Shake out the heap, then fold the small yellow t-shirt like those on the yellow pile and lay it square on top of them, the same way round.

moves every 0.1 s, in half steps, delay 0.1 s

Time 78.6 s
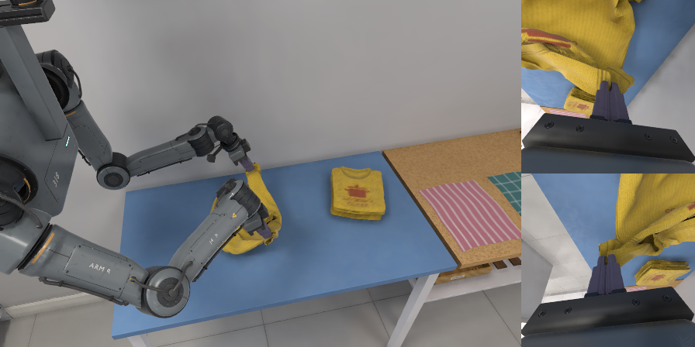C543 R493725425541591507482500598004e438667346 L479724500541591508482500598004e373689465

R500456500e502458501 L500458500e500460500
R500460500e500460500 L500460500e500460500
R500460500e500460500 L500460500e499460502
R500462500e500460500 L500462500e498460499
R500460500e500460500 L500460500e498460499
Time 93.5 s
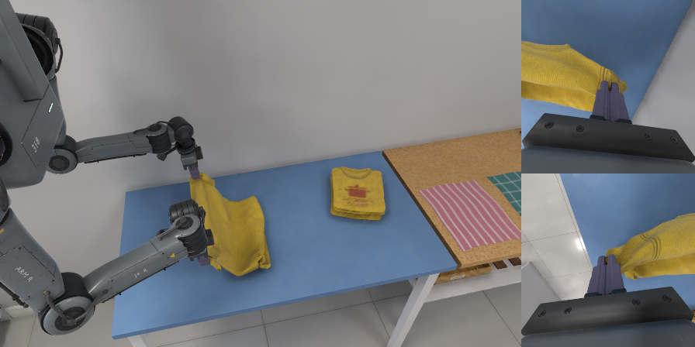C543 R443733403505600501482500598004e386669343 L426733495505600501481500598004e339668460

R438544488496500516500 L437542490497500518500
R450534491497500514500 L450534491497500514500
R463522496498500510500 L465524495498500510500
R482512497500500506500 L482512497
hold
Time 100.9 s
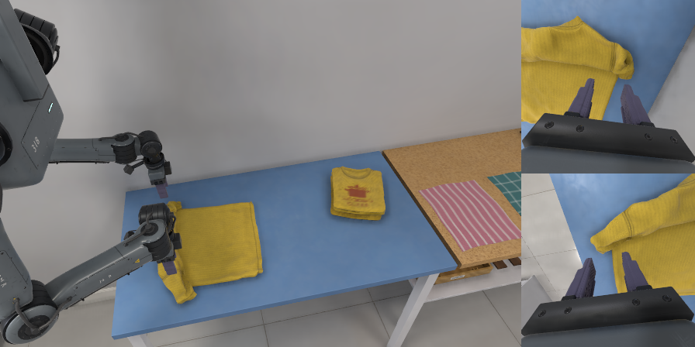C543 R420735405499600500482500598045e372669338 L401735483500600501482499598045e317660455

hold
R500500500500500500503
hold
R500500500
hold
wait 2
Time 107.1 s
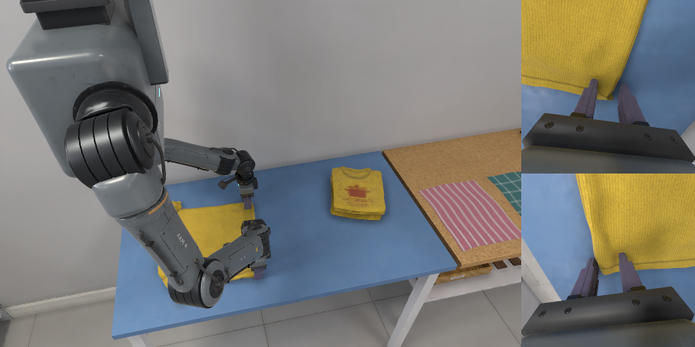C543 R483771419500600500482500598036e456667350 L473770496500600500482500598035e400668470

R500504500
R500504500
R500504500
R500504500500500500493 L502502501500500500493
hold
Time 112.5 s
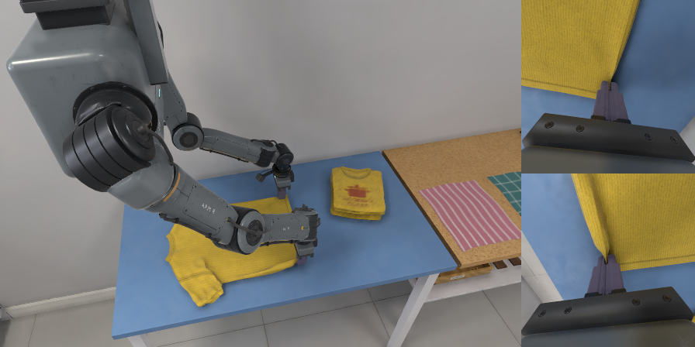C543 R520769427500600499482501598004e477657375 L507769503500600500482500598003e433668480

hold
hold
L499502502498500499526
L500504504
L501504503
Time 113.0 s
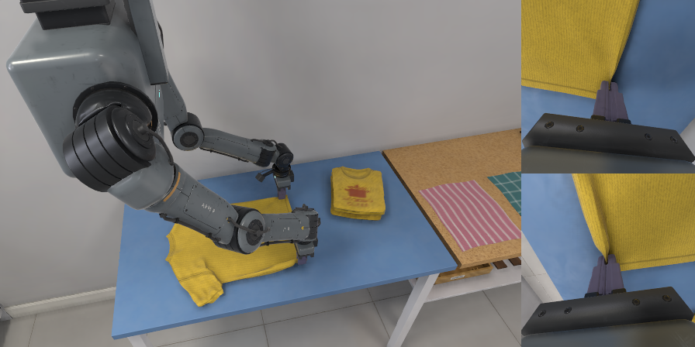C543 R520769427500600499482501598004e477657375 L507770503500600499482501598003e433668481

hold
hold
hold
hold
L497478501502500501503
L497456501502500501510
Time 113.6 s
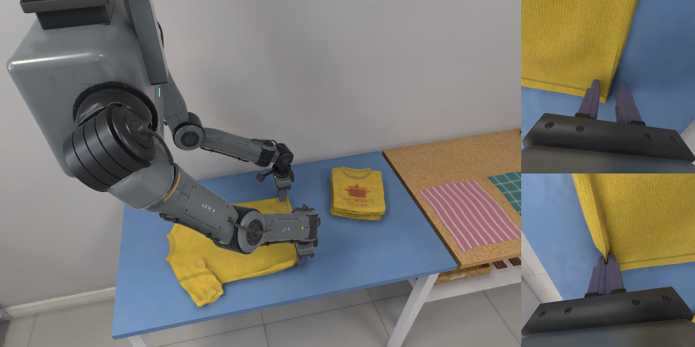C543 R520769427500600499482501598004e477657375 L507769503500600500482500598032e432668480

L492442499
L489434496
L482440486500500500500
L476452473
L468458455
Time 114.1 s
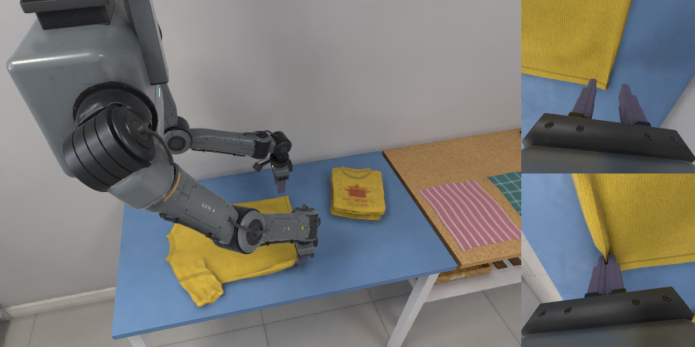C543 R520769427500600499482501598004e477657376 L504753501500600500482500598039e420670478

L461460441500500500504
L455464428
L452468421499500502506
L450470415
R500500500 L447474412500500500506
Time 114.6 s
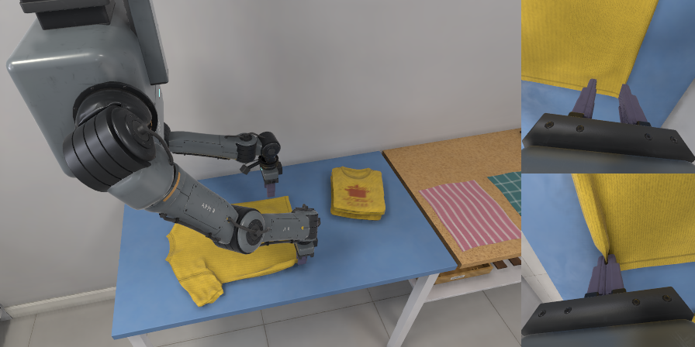C543 R520769427500600499482501598004e477657375 L493742483500600501482499598045e403669477

L446480409
L447484410
L450490415
L449496422
L452498425499498502503
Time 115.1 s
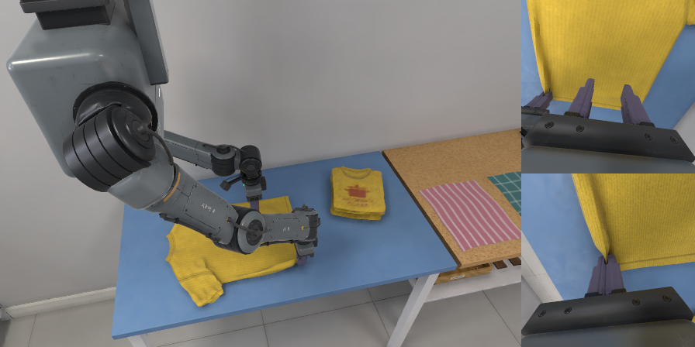C543 R520769427500600499482501598004e477657375 L478738458500600501482499598045e394667485

L455500428
L455500428498498499500
L453502430498496499500
L453502430
L455502430500498500500
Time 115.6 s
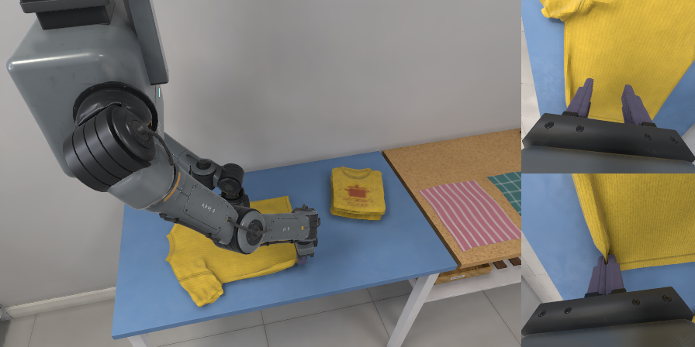C543 R520769427500600499482501598004e477657375 L465738438500600500479500598048e396667490

L453504430500498500500
L451506429499496502500
L450508426
L452510427500498500500
L451512429500498500500
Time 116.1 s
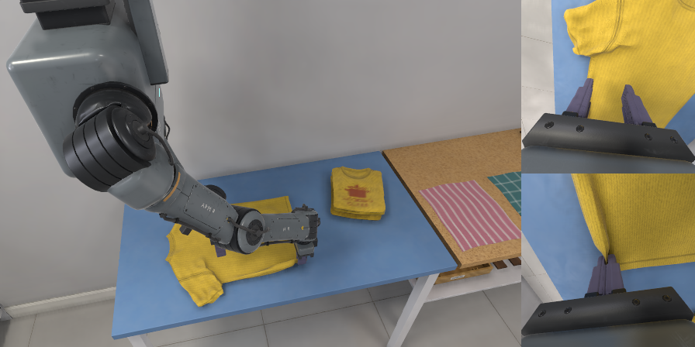C543 R520769427500600499482501598004e477657375 L452740418500600501477499597048e403669486

L451514429500496500500
L450516426
L451516429497498501500
L458516443497498501500
L471512460500498500500
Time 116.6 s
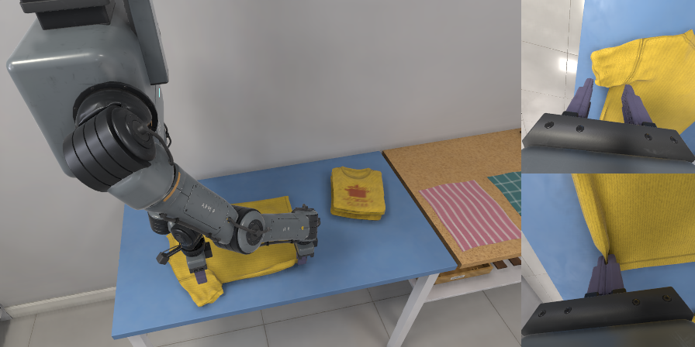C543 R520769427500600499482501598004e477657375 L439744399500600500474500597048e403669473

L487506480
hold
hold
hold
L506510500500498500500
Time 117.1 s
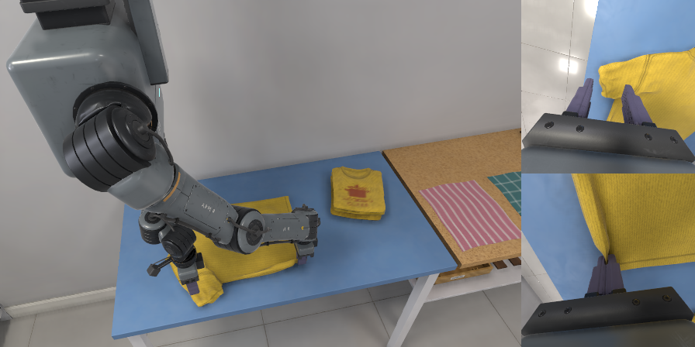C543 R520769427500600499482501598004e477657375 L436745395500600501473499596048e403669471

L513524499500494500497
L520536497498492499500
L525544497498490499500
L520550497497488501500
L514552497498488499500
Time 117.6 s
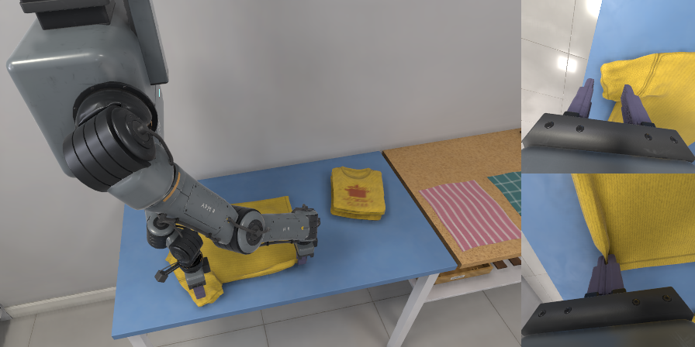C543 R520769427500600499482501598004e477657375 L441754394500600500466500594045e400667463

L509554499500492500500
L506552500500496500497
L503540499
L500528500
L500516500
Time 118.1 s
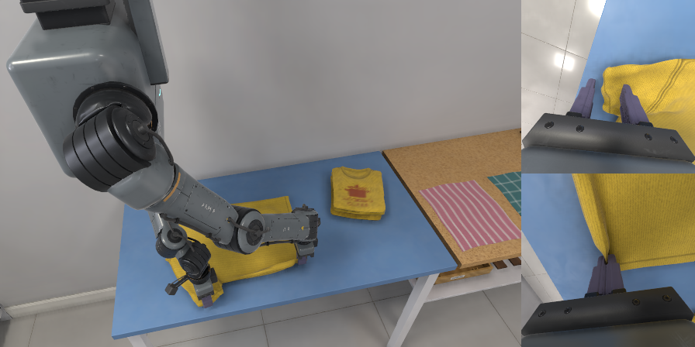C543 R520769427500600499482501598004e477657375 L442768394500600500461500592042e401666456

hold
hold
hold
hold
L500502500e506502507
L500504500
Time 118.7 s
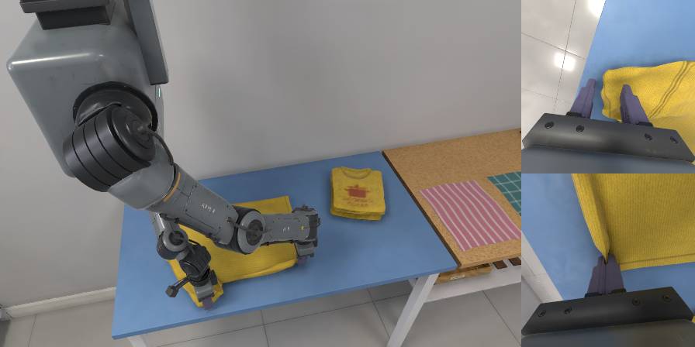C543 R520769427500600499482501598004e477657375 L442769394500600500462500592042e402666457

L501504503
L500504500
L500506500
hold
L500502500
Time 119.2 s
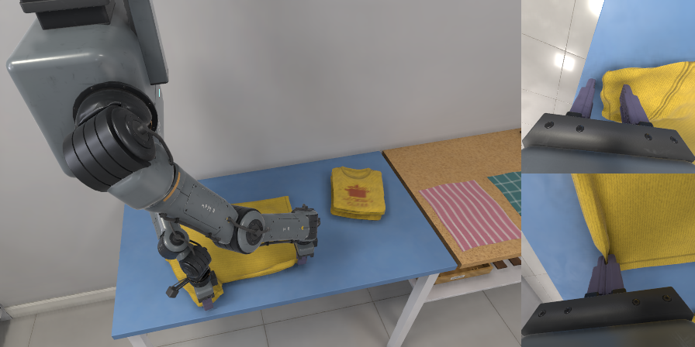C543 R520769427500600499482501598004e477657375 L443770394500600500462500592042e403666457

L500502500500500500493
hold
hold
hold
hold
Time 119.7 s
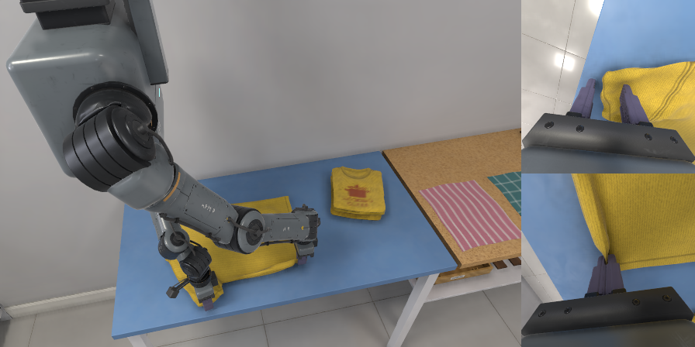C543 R520769427500600499482501598004e477657375 L443771394500600500462500592035e403666456

hold
L500502500500500500493e506502507
hold
L500500500500500500492
L498500499
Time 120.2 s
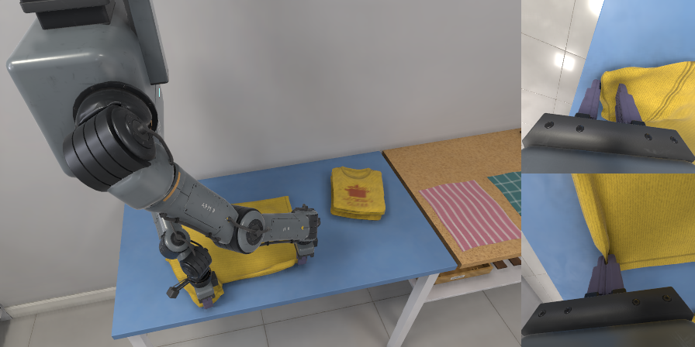C543 R520769427500600499482501598004e477657376 L443771394500600500461500592020e403666457

L498502499
L500504500
L500502500500500500493
hold
L500502500
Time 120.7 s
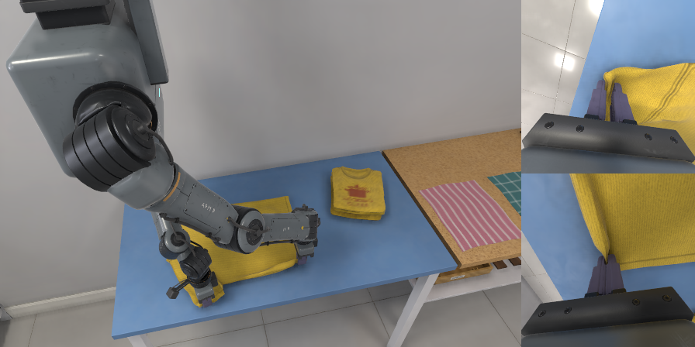C543 R520769427500600499482501598004e477657376 L442771394500600500461500592014e403666457

hold
L502502501500500500495
hold
L500502500
L500504500
L500504500500500500495
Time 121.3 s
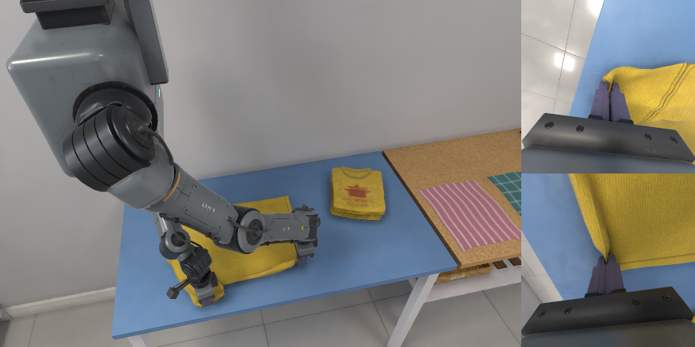C543 R520769427500600499482501598004e477657376 L442772394500600500461500592007e404666457

hold
hold
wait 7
L499490502
L499482504
L499486504500502500500
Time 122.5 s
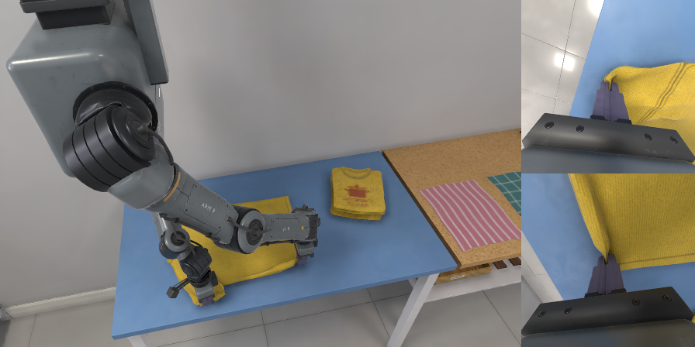C543 R520769427500600499481501598004e477657376 L442770395500600500461500592004e403667458

hold
hold
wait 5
R501500498 L498500499 B500500501
R500500496 B500500503
R498500495500502500500 L496500499500502500500 B501499504
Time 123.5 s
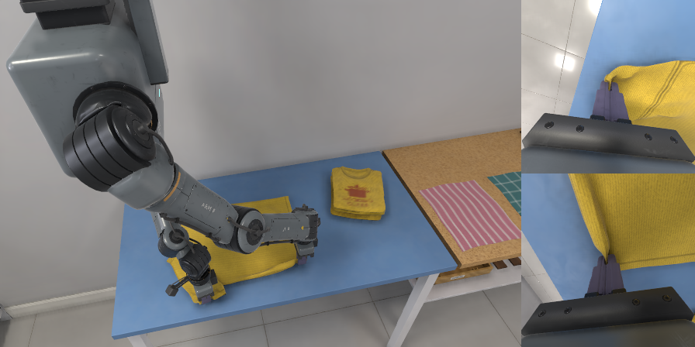C543 R520769427500600499481501598004e477657375 L442769395500600500462500592004e402667459

R498500493500504500500 B501499505
R500500489 L496500499500502500500 B501499507
R497500490500504500500 L494500500500504500500 B501499509
R498500488 L494500500500504500500 B501498510
R500500485498504499500 L494500498500504500500 B501498511
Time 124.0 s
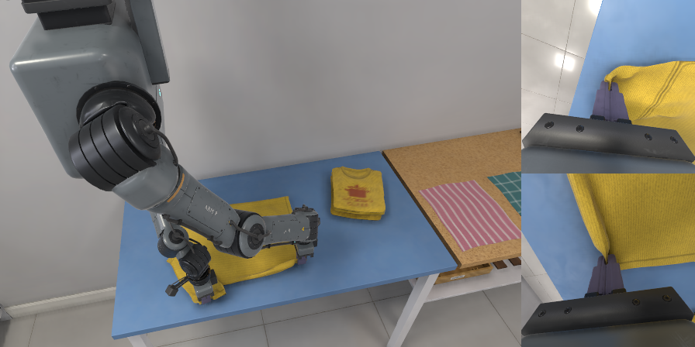C543 R520769427500600499481501598004e478659373 L442769395500600500462500592004e401667458

R500500485500506500500 L493500497500506500500 B501498512
R497502486500506500500 L491500501500506500500 B501498513
R497500481500506500500 L492500499500506500500 B502498515
R497500480500506500500 L490500498500506500500 B502498516
R499500480500506500500 L492502499500508500500 B502498517
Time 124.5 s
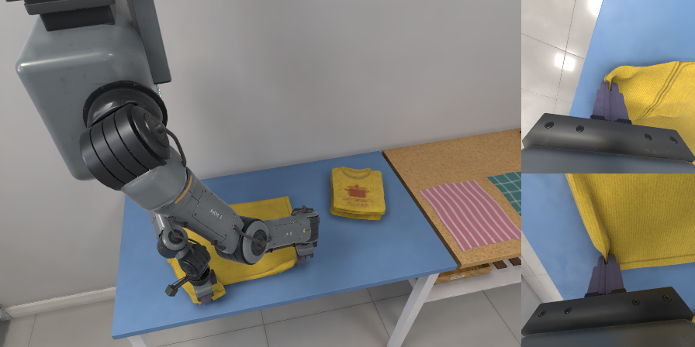C543 R520769427500600499482501598004e479661370 L442769395500600500462500592004e399667457

R497500480500508500500 L489502500500508500500 B502497518
R496500477500508500500 L488500497500508500500 B502497519
R497500475500508500500 L489498496500508500500 B502497520
R495500474500508500500 L488500497500508500500 B502497521
R497500475500508500500 L487500499500508500500 B503497521
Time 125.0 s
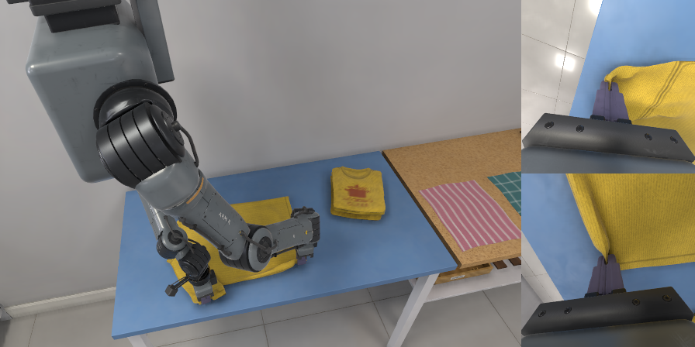C543 R520769427500600500482500598004e482663367 L442769395500600500462500593004e397667455

R497502471500508500500 L488500497500508500500 B503497522
R498500473500508500500 L488500497500508500500 B503496523
R496500473500510500500 L486500499500510500500 B502496523
R497500471500510500500 L486500497500510500500 B502497523
R496500473500510500500 L486500499500510500500 B503497524
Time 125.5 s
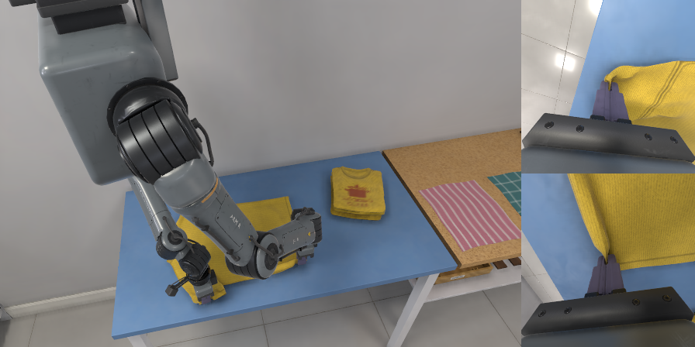C543 R520769427500600500482500598004e485664363 L442769395500600499462500593004e394667454

R496500473498510499500 L487500499500510500500 B503496524
R497500471498510499500 L488500497500510500500 B503496524
R495502468500510500500 L485500494500510500500 B503496524
R496500473500510500500 L486500497500508500500 B503497524
R498500473500508500500 L487500499500508500500 B503497524
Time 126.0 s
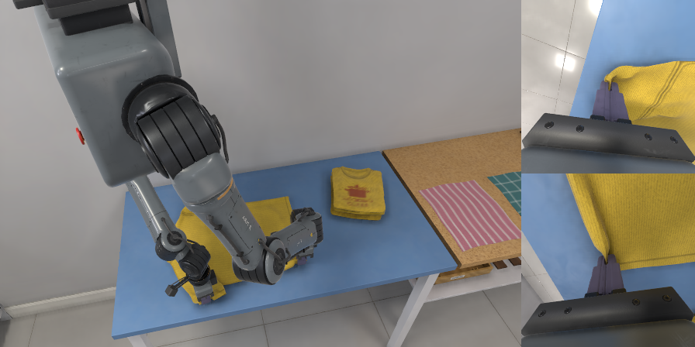C543 R520769427500600499482501598004e489666361 L442769395500600499462501592004e392667451

R496500473500508500500e498500473 L486500499500510500500 B502496524
R497500471500510500500 L486500497500510500500 B502496523
R497500471500510500500 L487500495500510500500 B503497523
R495500474499508502500 L487500499500510500500 B503497522
R497500475500508500500 L487500499500508500500 B502497522
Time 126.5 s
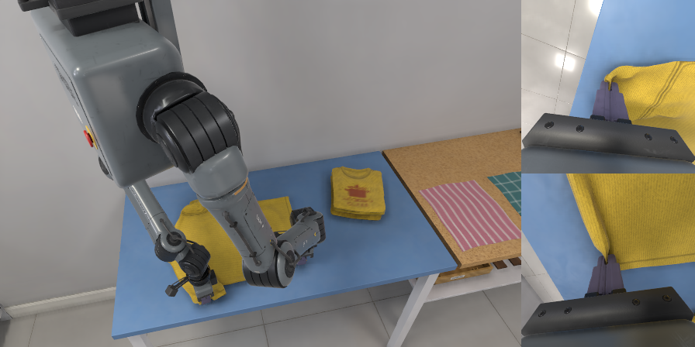C543 R520769427500600499481501598004e494666359 L442769395500600500463500593004e389668449

R498500473500508500500 L488500497500508500500 B502497521
R495500474500508500500 L486500497500508500500 B502497520
R497500480500508500500 L489500500500508500500 B502497519
R498502478500508500500 L490500498500508500500 B502497519
R498500478500508500500 L491500496500506500500 B502497518
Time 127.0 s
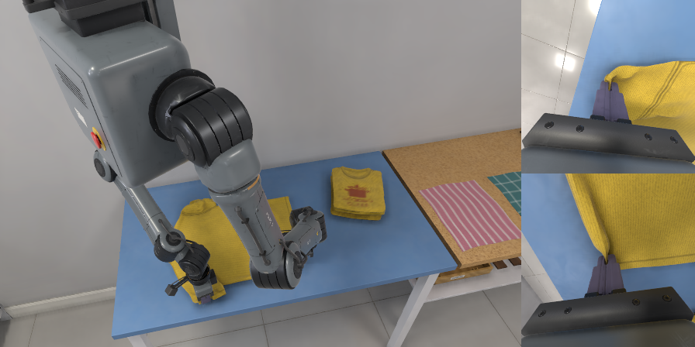C543 R520769427500600499482501598004e498666358 L442769395500600499462500593004e386668447

R497500480500506500500 L492500499500506500500 B502497516
R497500481500506500500 L490500498500506500500 B502498515
R498500484500506500500 L492500499500506500500 B502498514
R497500486500504500500 L492500499500506500500 B502498513
R500500485498504499500 L494500500 B501498512
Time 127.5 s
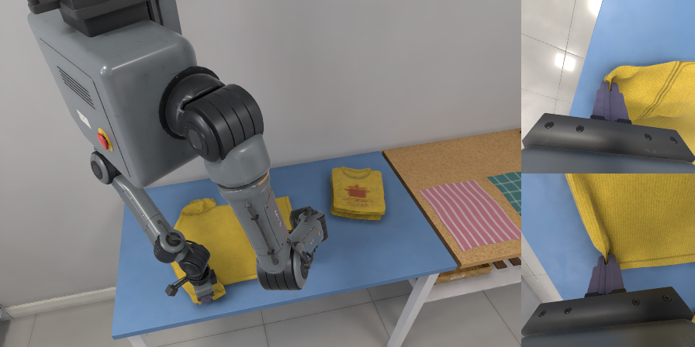C543 R520769427500600500481500598004e501665357 L442769395500600500462500593004e385668446

R499500487498504499500 L494500498500504500500 B501499511
R497500490500504500500 L494500498 B501499509
R498500493 L496500500500502500500 B501499507
R501500492500502500500 L498500499500502500500 B501499506
R498500493 L496500499 B501499505
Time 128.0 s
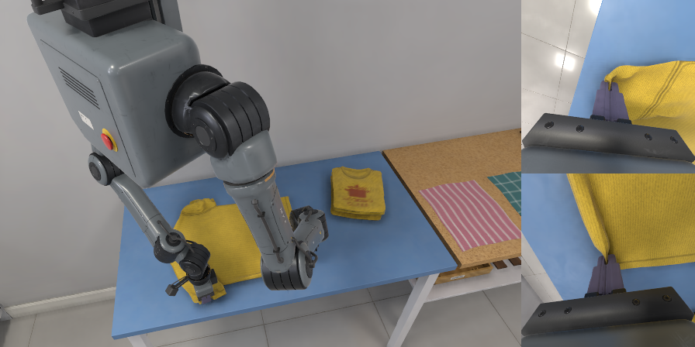C543 R520769427500600499481501598004e503665357 L442769395500600499462501592004e384668444

R499500497500502500500 L498500499500502500500 B500499503
R501500498
hold
hold
hold
hold
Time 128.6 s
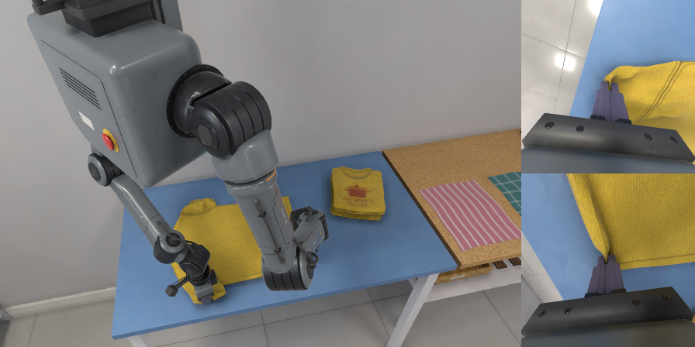C543 R520769427500600499482501598004e503665356 L442769395500600499462501593004e384668444

hold
R500496500 L499488502500502500500
R499490502 L500474504500504500500
R499486504 L498464510502506501500
R500484506 L499456514502506501500
R499484508 L496456522500506500500
